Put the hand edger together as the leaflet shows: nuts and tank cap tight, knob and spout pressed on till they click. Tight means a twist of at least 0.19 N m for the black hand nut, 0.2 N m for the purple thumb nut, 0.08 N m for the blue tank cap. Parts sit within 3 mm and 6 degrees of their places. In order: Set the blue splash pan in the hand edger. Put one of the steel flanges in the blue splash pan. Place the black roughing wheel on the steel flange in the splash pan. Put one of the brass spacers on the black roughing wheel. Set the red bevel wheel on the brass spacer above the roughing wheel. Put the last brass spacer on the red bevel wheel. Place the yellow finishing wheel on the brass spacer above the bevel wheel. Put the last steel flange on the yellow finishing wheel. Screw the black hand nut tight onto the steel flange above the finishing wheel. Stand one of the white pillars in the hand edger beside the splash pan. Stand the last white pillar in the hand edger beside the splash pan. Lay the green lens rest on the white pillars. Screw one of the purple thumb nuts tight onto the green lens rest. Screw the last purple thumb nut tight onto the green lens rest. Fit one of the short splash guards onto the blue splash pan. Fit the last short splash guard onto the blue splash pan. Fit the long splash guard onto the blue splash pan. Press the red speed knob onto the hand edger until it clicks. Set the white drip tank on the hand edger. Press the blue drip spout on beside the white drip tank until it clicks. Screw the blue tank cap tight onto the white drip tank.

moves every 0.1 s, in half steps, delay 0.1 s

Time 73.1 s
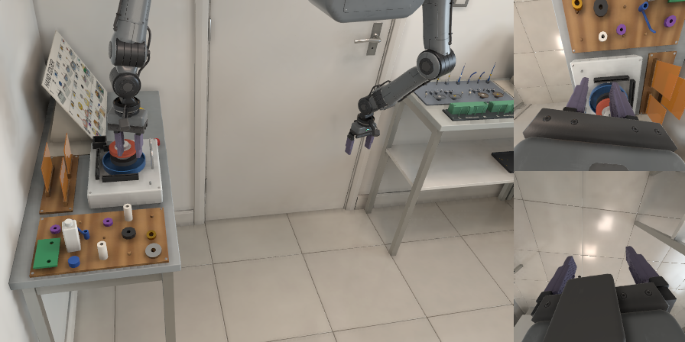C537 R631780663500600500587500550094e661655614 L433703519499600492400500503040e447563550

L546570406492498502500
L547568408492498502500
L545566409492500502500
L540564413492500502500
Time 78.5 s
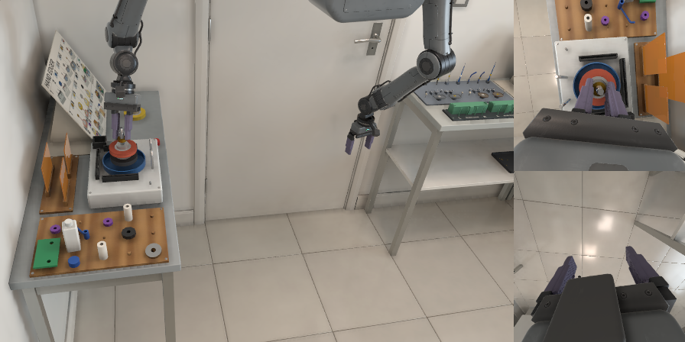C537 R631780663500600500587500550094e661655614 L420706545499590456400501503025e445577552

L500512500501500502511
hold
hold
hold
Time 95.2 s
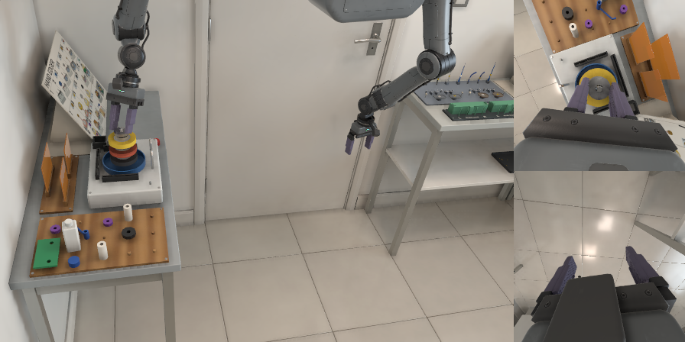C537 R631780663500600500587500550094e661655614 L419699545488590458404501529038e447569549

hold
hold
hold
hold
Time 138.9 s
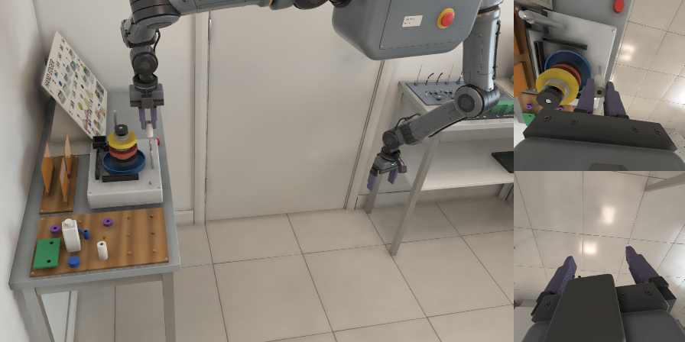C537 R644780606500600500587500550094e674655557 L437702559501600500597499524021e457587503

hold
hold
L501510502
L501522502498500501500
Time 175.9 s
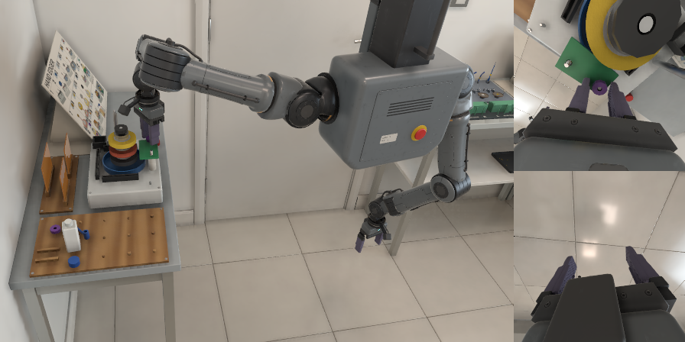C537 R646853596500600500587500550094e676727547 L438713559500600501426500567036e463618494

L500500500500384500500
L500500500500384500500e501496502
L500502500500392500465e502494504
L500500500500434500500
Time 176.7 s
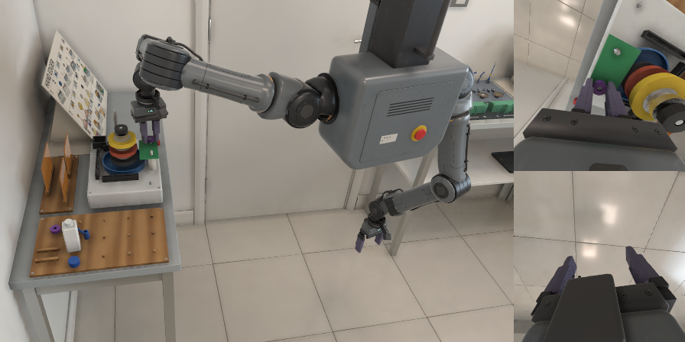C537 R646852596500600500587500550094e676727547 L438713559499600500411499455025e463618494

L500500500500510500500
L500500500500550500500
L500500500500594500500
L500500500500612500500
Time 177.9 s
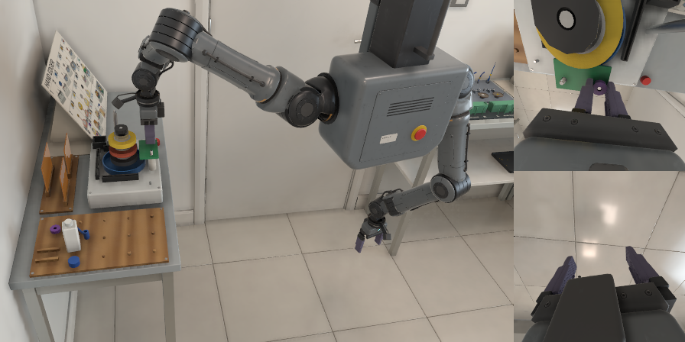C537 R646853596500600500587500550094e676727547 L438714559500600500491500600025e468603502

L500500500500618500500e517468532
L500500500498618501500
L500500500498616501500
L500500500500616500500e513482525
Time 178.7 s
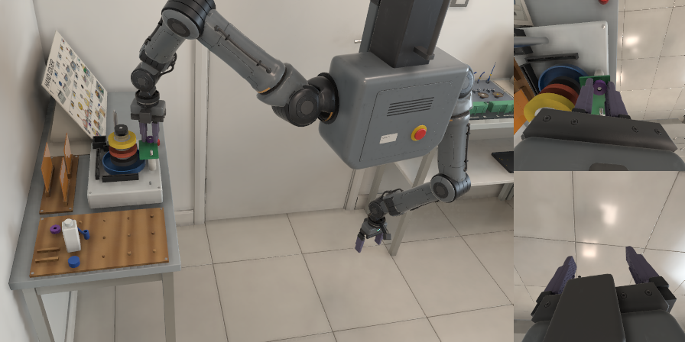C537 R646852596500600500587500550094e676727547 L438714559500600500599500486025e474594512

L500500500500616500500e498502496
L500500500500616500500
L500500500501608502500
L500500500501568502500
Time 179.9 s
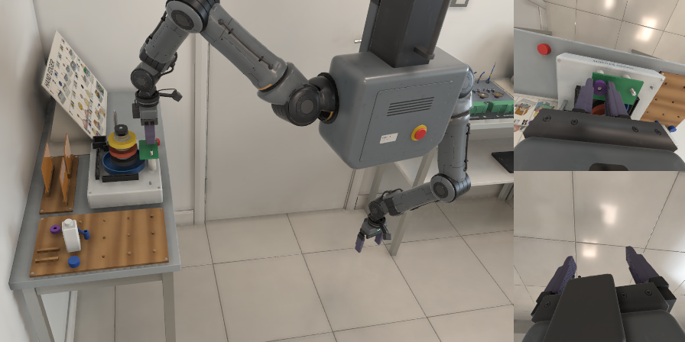C537 R646852596500600500587500550094e676727547 L438714559500600500524500403025e476591516

hold
hold
L500500500500492500500
L500500500500452500500
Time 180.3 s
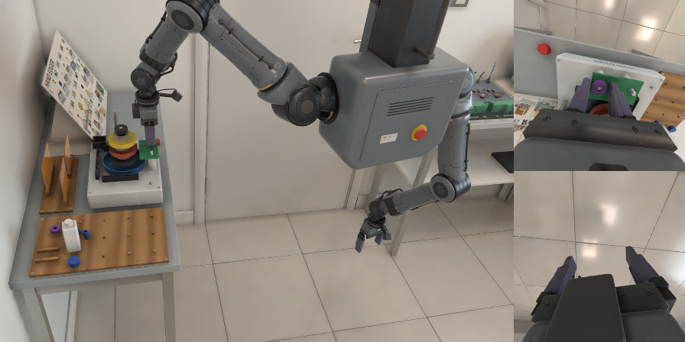C537 R646853596500600500587500550094e676727547 L438714559500600500524500403036e476591516

L500500500500406500500
L500500500500386500500
L500500500500384500500
L500500500500384500500
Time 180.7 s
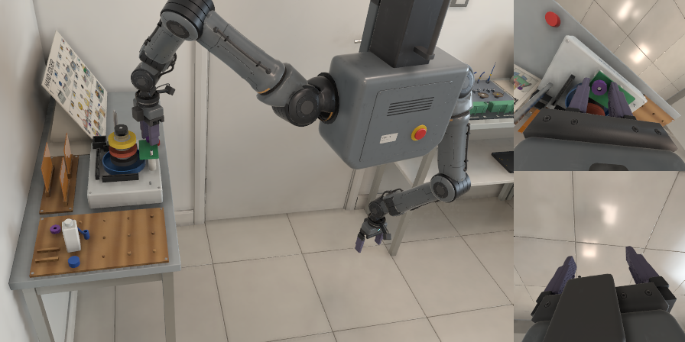C537 R646853596500600500587500550094e676727547 L438714559500600500574500433036e473595510

L500500500500384500500
L500500500500384500500
L500500500500384500500
L500500500500384500500
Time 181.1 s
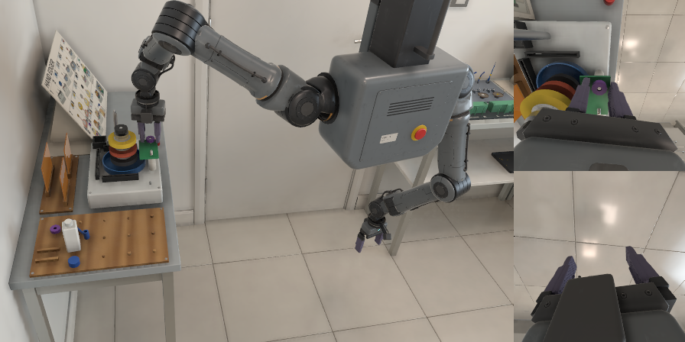C537 R646852596500600500587500550094e676727547 L438714559500600500599500516036e469602503

L500502500500384500500
L501500502500384500500
L500500500500384500500
L500500500500384500500
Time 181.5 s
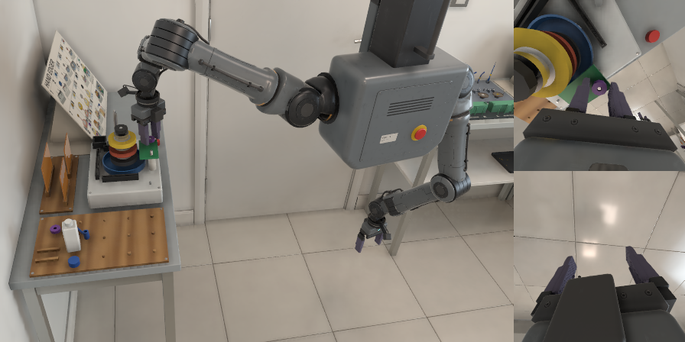C537 R646853596500600500587500550094e676727547 L438714559500600500549500587036e466609498

L500500500499384498500
L500500500499384498500
L500500500500384500500
L500500500500384500500e498508496
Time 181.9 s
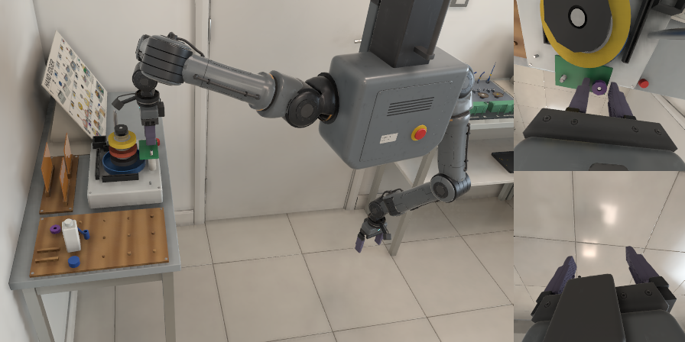C537 R646852596500600500587500550094e676727547 L438714559500600500462500593036e463617495

L500500500500384500500e501498502
L500500500500384500500e502494504
L500500500500384500500e500500500
L500500500499384498500e498504501
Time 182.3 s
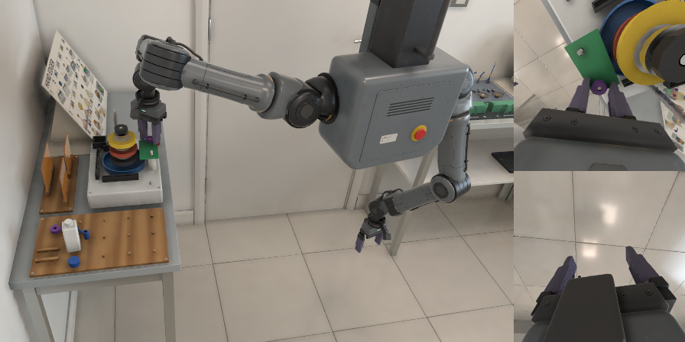C537 R646853596500600500587500550094e676727547 L438714559499600501404499528036e463618494

L502502499499392498465e499500503
L500500500500432500500
L500500500
hold
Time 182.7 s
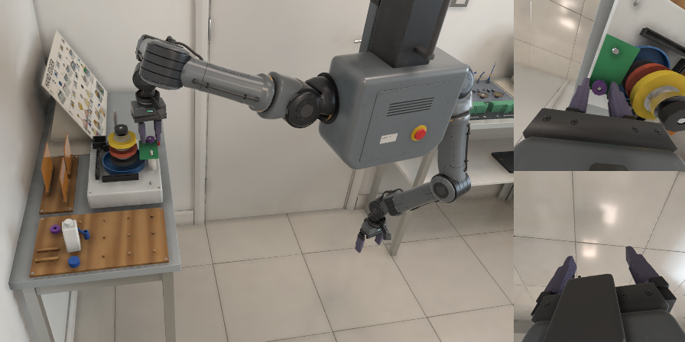C537 R646852596500600500587500550094e676727547 L438714559500600500410500457032e463618494

hold
L500500500500500500500
L500500500500508500500
L500500500500550500500
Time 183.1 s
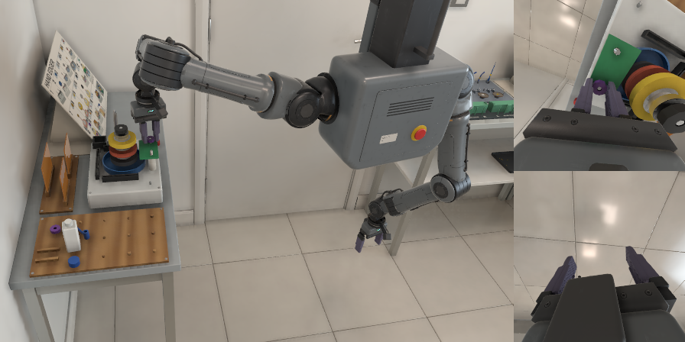C537 R646853596500600500587500550094e676727547 L438714559500600500410500456026e463618494

L500500500500594500500e508470511
L500500500500612500500
L500500500500616500500
L500500500500618500500
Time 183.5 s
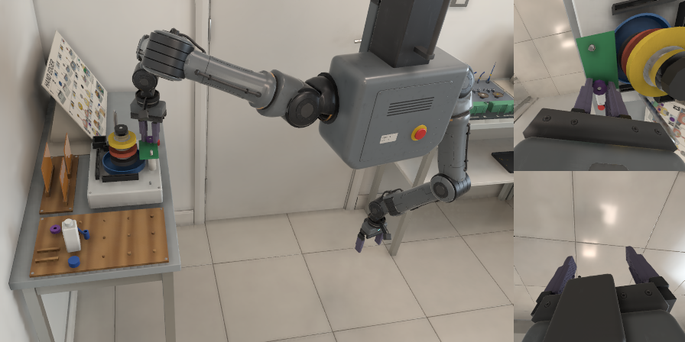C537 R646853596500600500587500550094e676727547 L438714559500600500403500524026e464613496

L500500500500616500500
L500500500500616500500e514464522
L500500500500616500500
L500500500501616502500
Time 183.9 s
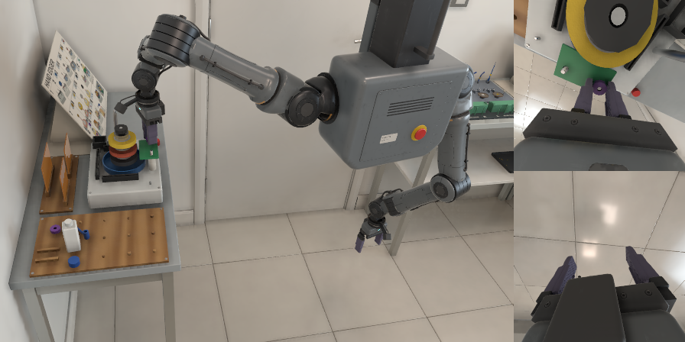C537 R646853596500600500587500550094e675727547 L438714559500600500459500591026e467606500

L500500500501616502500
L500500500498616501500e518468529
L500500500500616500500
L500500500500616500500
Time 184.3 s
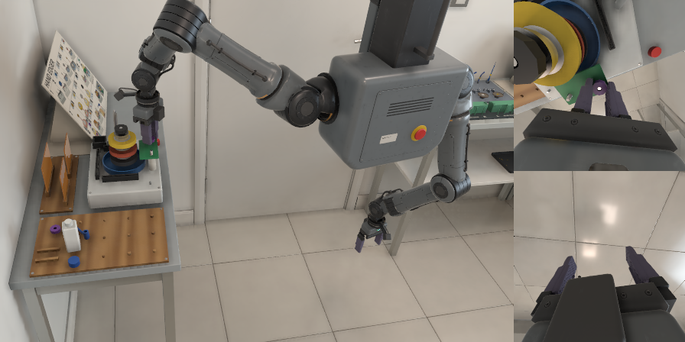C537 R646853596500600500587500550094e676727547 L438714559500600500546500589026e470600506

L500500500501616502500e519470535
L500500500500616500500e514478527
L500500500498616501500e505490513
L500500500500618500500e501500502
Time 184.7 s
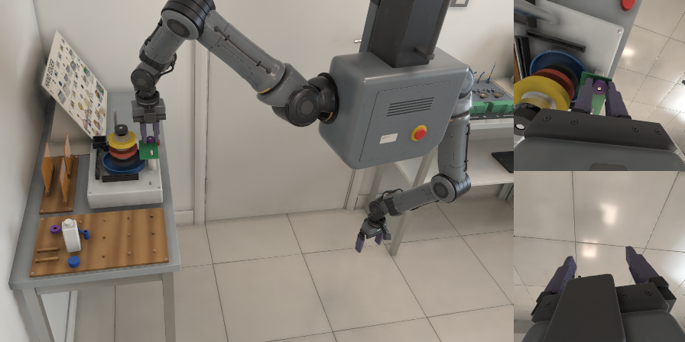C537 R646853596500600500587500550094e676727547 L438714559500600500598500520026e474594512

L500500500500618500500e498502496
L500500500500616500500e500500500
L500500500500616500500e499500498
L500500500500616500500
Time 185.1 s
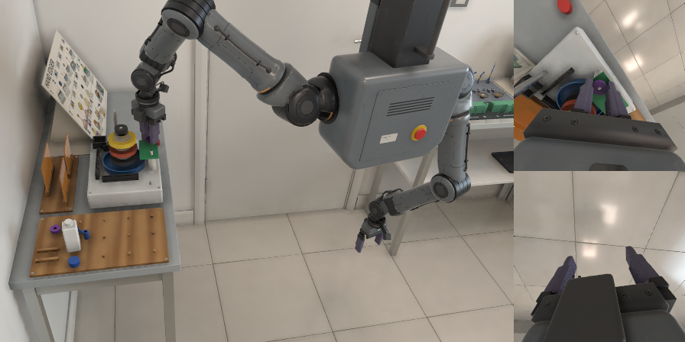C537 R646853596500600500587500550094e676727547 L438714559500600500577500436026e474594512

L500500500500608500500
L500500500500568500500
hold
hold
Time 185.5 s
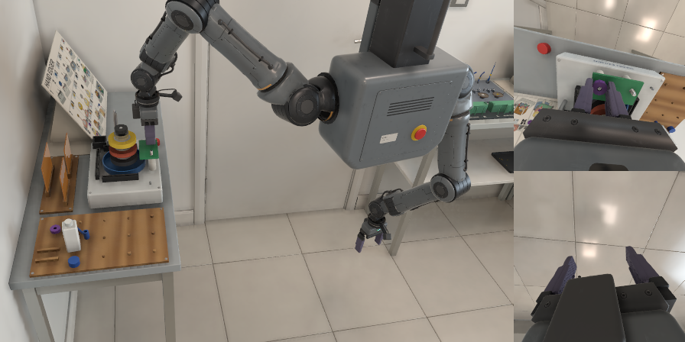C537 R646853596500600500587500550094e676727547 L438714559500600500524500403026e475591515

hold
L500500500500500500510
L500500500500500500509
hold
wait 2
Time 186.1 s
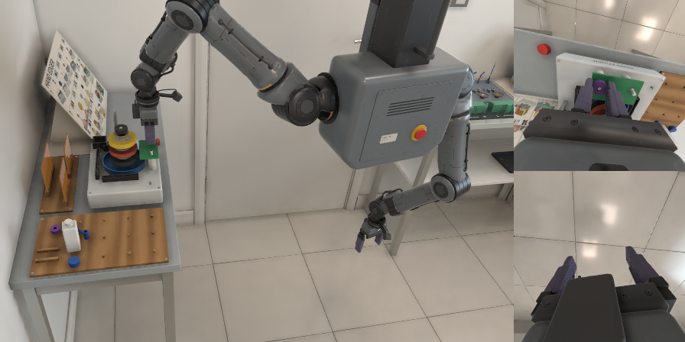C537 R646852596500600500587500550094e676727547 L438714559500600500523500403033e475591516

hold
L500500500500474500500
L500500500500426500500
L500500500500394500500
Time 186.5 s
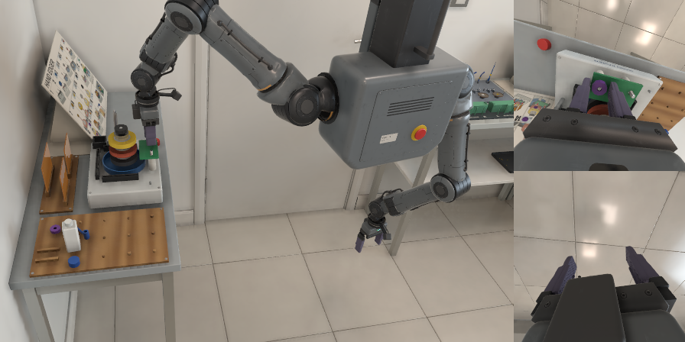C537 R646852596500600500587500550094e676727547 L438714559500600500539500408035e475592515

L500500500500384500500
L500500500500384500500
L500500500500384500500
L500500500500384500500
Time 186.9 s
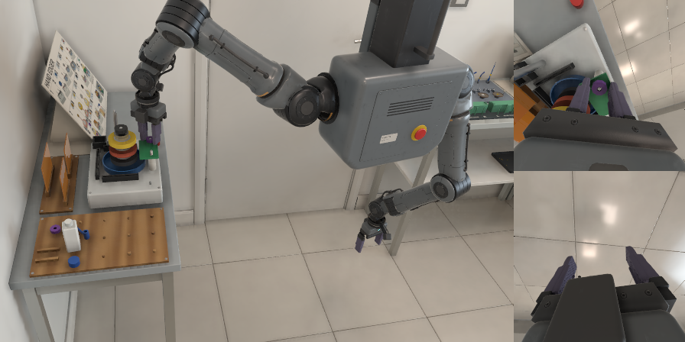C537 R646852596500600500587500550094e676727547 L438714559500600500596500472035e471597508

L500500500500384500500
L500502500500384500500
L500502500500384500500
L500500500500384500500
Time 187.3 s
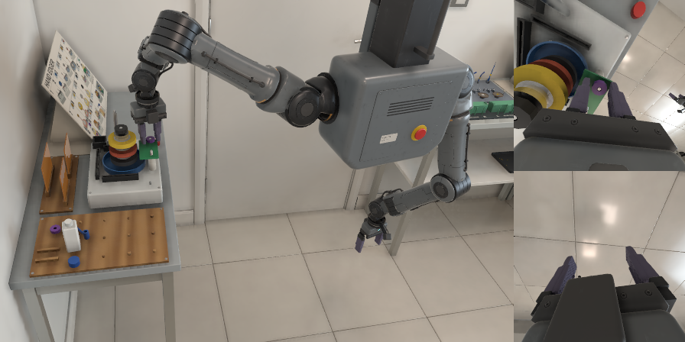C537 R646853596500600500587500550094e676727547 L438714559500600500582500557035e468605501

L500500500500384500500
L500500500500384500500
L500500500499384498500
L500500500499384498500
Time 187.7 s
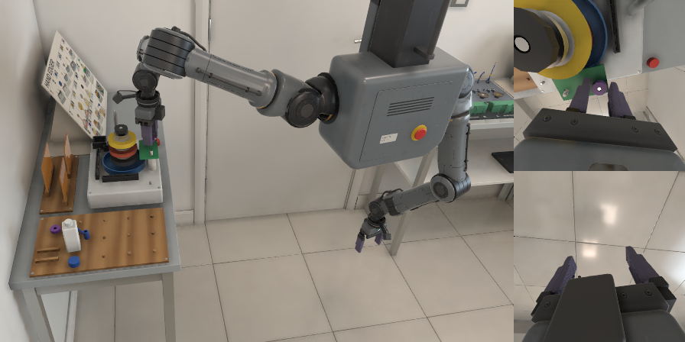C537 R646852596500600500587500550094e676727547 L438714559500600501506499600035e465612496

L502500499500384500500
L500500500500384500500e494524492
L500500500500384500500e499500503
L500500500500384500500
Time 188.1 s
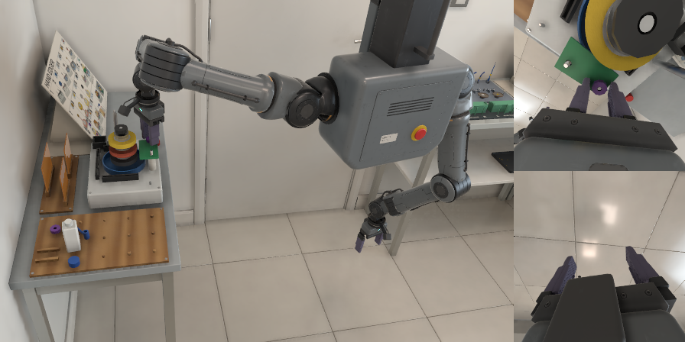C537 R646853596500600500587500550094e676727547 L438714559500600501426500567035e463619494

L500500500500384500500e502494504
L500502500499382498500
L499500498499382498500e502494504
L500500500500410500465
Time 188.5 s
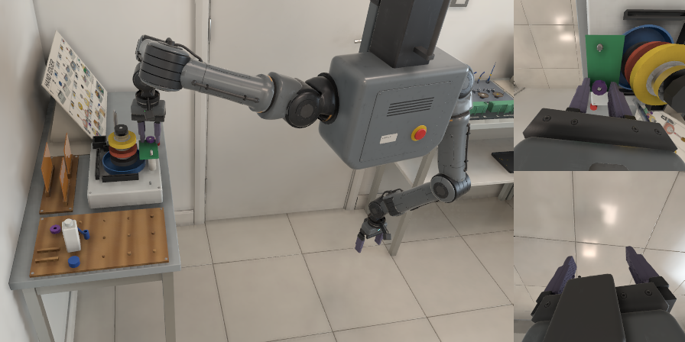C537 R646853596500600500587500550094e676727547 L438714559500600500401500483035e463619494

L500500500500460500500
L500500500500490500500
hold
L500500500
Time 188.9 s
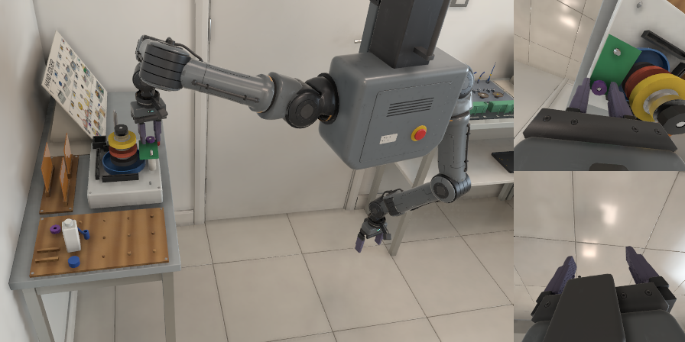C537 R646852596500600500587500550094e676727547 L438714559500600500411500455029e463619494

hold
L500500500500528500500e503486505
L500500500500576500500
L500500500500606500500
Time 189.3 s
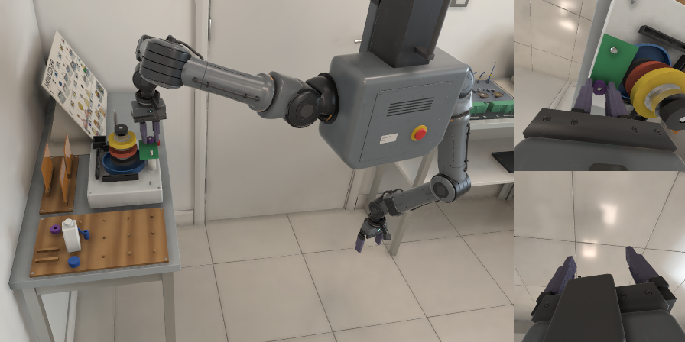C537 R646852596500600500587500550094e676727547 L438714559500600500404500471026e463617495

L500500500500614500500
L500500500500616500500e512464519
L500500500500616500500
L500500500500616500500
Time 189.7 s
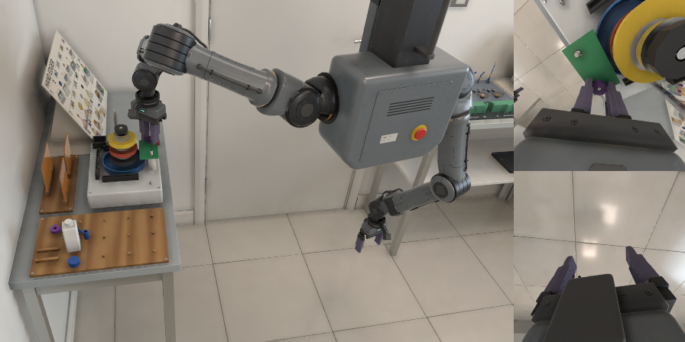C537 R646853596500600500587500550094e675727548 L438714559500600500417500555026e465611498

L500500500500618500500
L500500500500618500500
L500500500500616500500e517466527
L500500500501616502500
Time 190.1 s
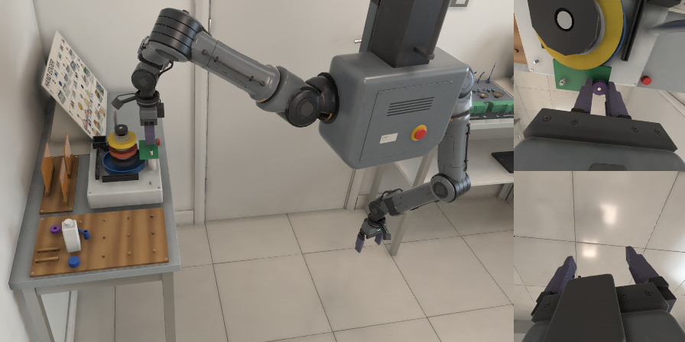C537 R646853596500600500587500550094e675727548 L438714559500600500492500600026e468604502

L500500500501616502500
L500502500500616500500
L500502500498616501500
L500502500500616500500
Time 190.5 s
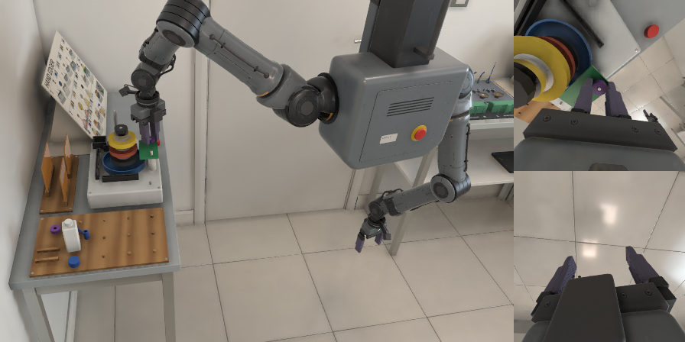C537 R646853596500600500587500550094e676727547 L438714559500600500573500569026e471597508

L500502500500616500500e510486519
L500502500501618502500e501498502
L500502500501616502500e501498502
L500502500500616500500e501498502
